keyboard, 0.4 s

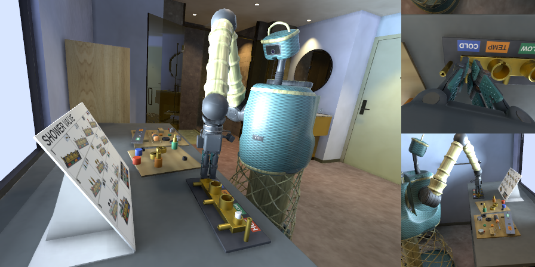R 54 305 639, 0 100 1, 9 1 -100, 9. Base. Camera 364, 2 25 97, 100 -9 0

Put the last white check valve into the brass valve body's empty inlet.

> r2 z16
